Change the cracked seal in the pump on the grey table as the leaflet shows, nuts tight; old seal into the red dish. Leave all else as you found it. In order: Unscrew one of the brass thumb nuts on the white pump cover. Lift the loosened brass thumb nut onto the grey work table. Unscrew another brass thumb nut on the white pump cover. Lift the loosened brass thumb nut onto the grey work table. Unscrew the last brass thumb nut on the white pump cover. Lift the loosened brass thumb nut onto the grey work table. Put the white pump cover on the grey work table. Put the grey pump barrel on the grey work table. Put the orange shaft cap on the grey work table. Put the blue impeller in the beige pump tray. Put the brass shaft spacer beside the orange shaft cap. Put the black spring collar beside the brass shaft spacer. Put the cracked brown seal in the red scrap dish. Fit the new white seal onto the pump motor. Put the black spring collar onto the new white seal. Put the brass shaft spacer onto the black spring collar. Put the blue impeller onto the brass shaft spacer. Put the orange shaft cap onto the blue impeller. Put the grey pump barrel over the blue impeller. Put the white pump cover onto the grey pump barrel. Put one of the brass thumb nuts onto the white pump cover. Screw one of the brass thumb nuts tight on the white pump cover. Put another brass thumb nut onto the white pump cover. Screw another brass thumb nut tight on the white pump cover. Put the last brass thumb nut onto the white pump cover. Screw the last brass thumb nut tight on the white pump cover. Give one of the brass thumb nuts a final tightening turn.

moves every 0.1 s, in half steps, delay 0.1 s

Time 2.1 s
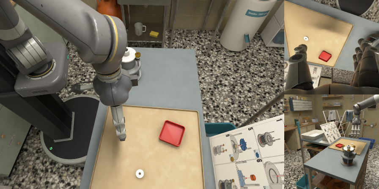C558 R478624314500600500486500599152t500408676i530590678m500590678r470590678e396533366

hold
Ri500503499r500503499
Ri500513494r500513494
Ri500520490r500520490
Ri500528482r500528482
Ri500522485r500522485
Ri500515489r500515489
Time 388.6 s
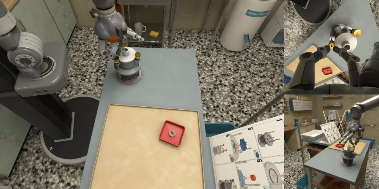C558 R468628381500600500559500581006t500484676i530625656m500514678r470625657e374529381

R500504500500404500500
R500506500500404500500
R501510498500404500500
R502512499498406501500
R501510502498456501500
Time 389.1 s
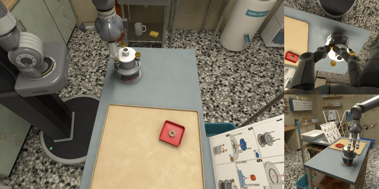C558 R468630381500600500470500595006t500484676i530625656m500514678r470625657e375529381

R500508500500534500500
R499508498500582500500
R501508498500596500500
R501508498500596500500m500502502
R499506498500596500500m500503502
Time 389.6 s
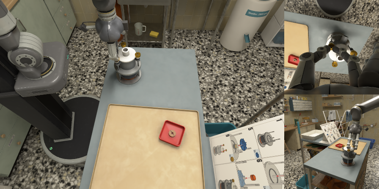C558 R468630381500600500506500600005t500484676i530625656m500512677r470625657e375529381

R499506498500596500500
R499508498501596502500m500503502
R499508498501596502500m500504503
R499508498498596501500
R499508498498596501500
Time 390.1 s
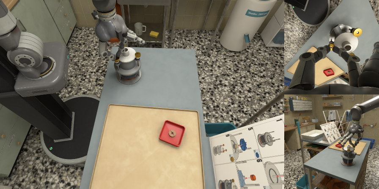C558 R468630381500600501582499557005t500484676i530625656m500512677r470625657e375529382

R498508499501594502500m500505503
R499508498501594502500
R498508499501596502500m500506503
R498508501500596500500
R498508501500596500500
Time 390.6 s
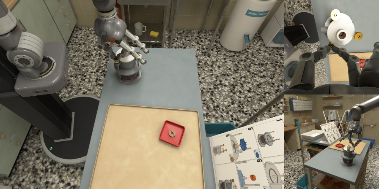C558 R468630381500600500592500462005t500484676i530625656m500512677r470625657e374529383

R498508501501596502500m500507503
R498508501501596502500
R500508500501596502500m500507503
R500508500501596502500
R498508501500594500500m500507504
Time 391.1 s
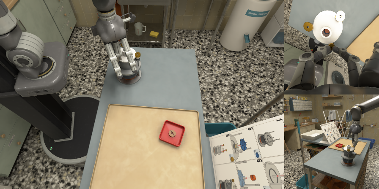C558 R468630381500600500526500403005t500484676i530625656m500513678r470625657e375529383

R498508499500594500500
R498510501502596501500m500508504
R498510501502596501500
R498510501500596500500
R498510501500596500500
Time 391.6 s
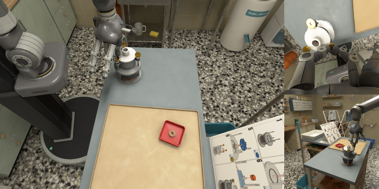C558 R468630381500600500440500420005t500484676i530625656m500513678r470625657e375529384

R498510501502596499500
R498510501502596501500
R499510502501592502500m500509503
R501510502500562500500
R501510502500524500500
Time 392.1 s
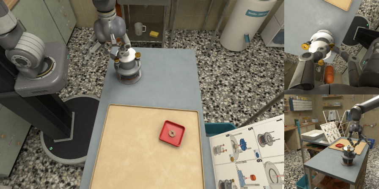C558 R468630381500600500400500493006t500484676i530625656m500513678r470625657e375529384

hold
hold
R498498501500472500500m500508504
R498488501500440500500
R498488501502422499500m500505502
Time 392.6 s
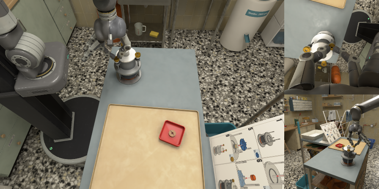C558 R468630381500600500401499489009t500484676i530625656m500516679r470625657e375529384

R500494500502412499500m500495498
R500500500500406500500m500493497
R500500500500406500500
R500500500500406500500
R500500500500406500500
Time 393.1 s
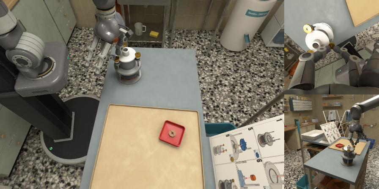C558 R468628381500600500443500418008t500484676i530625656m500515679r470625657e374529384

R500500500500406500500
R500500500500406500500
R500500500500406500500
R500500500500408500500
R498500501500408500500
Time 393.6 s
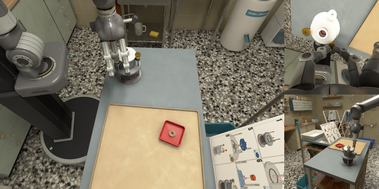C558 R468628381500600500539500408007t500484676i530625656m500515679r470625657e374529383

R498500501500406500500
R500500500500406500500
R502500499500406500500
R500500500500406500500
R500500500500406500500
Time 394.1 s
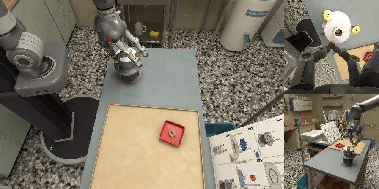C558 R468628381500600500597500475007t500484676i530625656m500515679r470625657e374529383

R500500500500408500500
R499500498500408500500
R500500500500406500500
R500500500500406500500
R500500500498406501500
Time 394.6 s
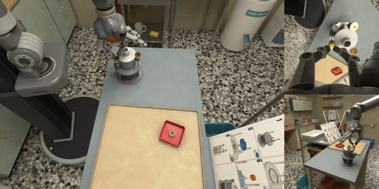C558 R468628381500600500584499554007t500484676i530625656m500515679r470625657e374529382

R500500500498406501500e504500491
R500500500500406500500
R500502500500406500500
R499506498500408500500
R502510499500406500500
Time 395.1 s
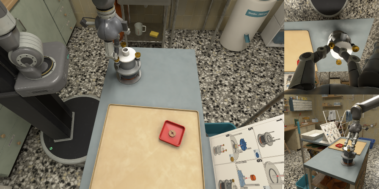C558 R468629381500600500498500600007t500484676i530625656m500515679r470625657e374529380

R502512499500406500500
R500510500498444501500
R498508501498520501500
R499510498500578500500
R501508498500596500500m500501501
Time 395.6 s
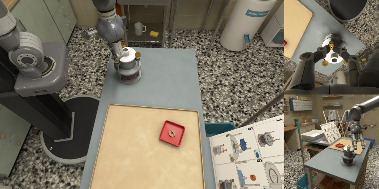C558 R468630381500600500457500590005t500484676i530625656m500513677r470625657e375529381

R501508498500598500500
R499508498500598500500
R499508498498598501500m500502502
R499508498499598502500
R499508498501598502500
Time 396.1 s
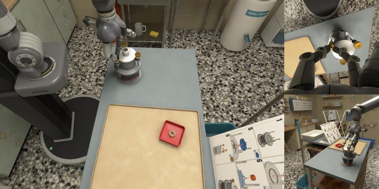C558 R468630381500600500554500584005t500484676i530625656m500512677r470625657e375529381

R499508496500598500500
R499508496498598501500m500503502
R499508498498598501500m500503502
R499508498501598502500m500504502
R498508499501596502500m500504503
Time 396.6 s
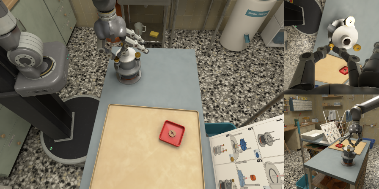C558 R469630381501600500600499507005t500484676i530625656m500512677r470625657e375529382

R498508499500596500500m500505503
R498508499500598500500
R498508499501598502500
R498508501501598502500m500505503
R498508501501598502500m500506503
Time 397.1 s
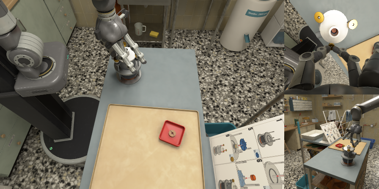C558 R469630381501600500565499424005t500484676i530625656m500512677r470625657e375529383

R498508501501596502500
R498510501501598502500m500506503
R498510501500598500500
R498510501502598499500
R498510501502596501500m500507503
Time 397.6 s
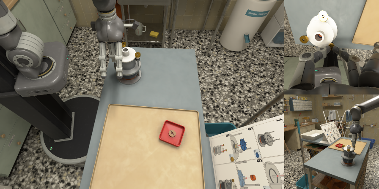C558 R468630381501600499479499402005t500484676i530625656m500513678r470625657e375529383

R498510501501596502500
R499510502501598502500
R499510502500598500500
R498510501500598500500m500507503
R498510501502596499500
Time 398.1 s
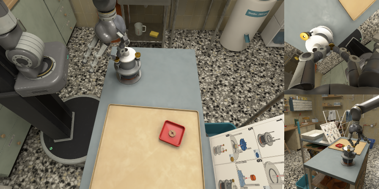C558 R468630381500600499413500450006t500484676i530625656m500513678r470625657e375529384

R501510502502572499500
R501510502500532500500
hold
hold
R499498502500472500500
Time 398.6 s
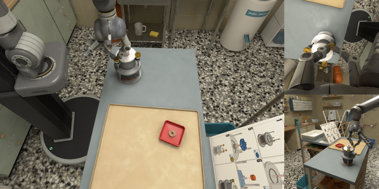C558 R468630381500600500400500498007t500484676i530625656m500514678r470625657e375529384

R499488502500440500500
R500488500500422500500m500504502
R499494498500412500500m500497498
R500500500500408500500m500495497
R500500500500408500500
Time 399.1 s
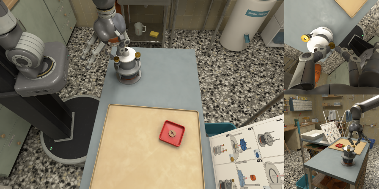C558 R468628381500600499422500437010t500484676i530625656m500518680r470625657e374529384

R500500500500406500500m500497499
R500500500501406502500
R500500500501408502500
R500500500500408500500
R500500500500408500500
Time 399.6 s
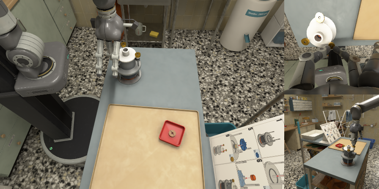C558 R468628381500600500493500400007t500484676i530625656m500514678r470625657e374529383

R500500500500406500500
R500500500500406500500
R498500501500408500500
R500500500500408500500
R500500500501408502500
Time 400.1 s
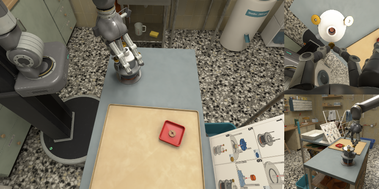C558 R468628381500600500580499441007t500484676i530625656m500514678r470625657e374529383

R499500498501408502500
R500500500500406500500
R500500500500406500500
R500500500500408500500
R500500500500408500500
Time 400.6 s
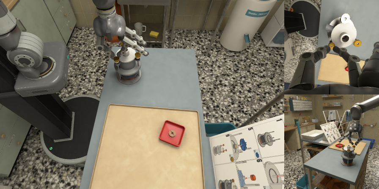C558 R468628381500600500596500527007t500484676i530625656m500514678r470625657e374529382

R500500500500406500500
R499500498500406500500e501500489
R499500498500408500500
R500502500500408500500
R500504500500406500500
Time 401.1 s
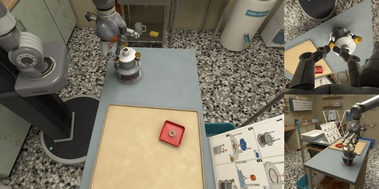C558 R468628381500600500546500589007t500484676i530625656m500514678r470625657e374529380

R500506500500404500500
R502508499500402500500
R502512499500404500500
R500510500498456501500
R500508500498534501500
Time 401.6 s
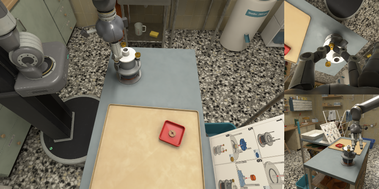C558 R468630381500600501455499589006t500484676i530625656m500514678r470625657e375529380

R499508498500582500500
R499508498500596500500
R499508498500598500500m500502502
R499508498498598501500
R499508498498598501500
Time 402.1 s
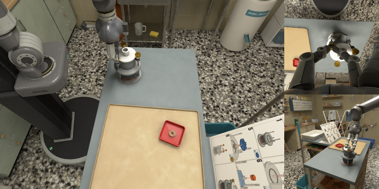C558 R468631381500600501518499598005t500484676i530625656m500512677r470625657e375529381

R499508498500596500500
R499508498500596500500m500503503
R499508498501598502500m500504503
R499508498501598502500m500504503
R498508499499596502500m500505503
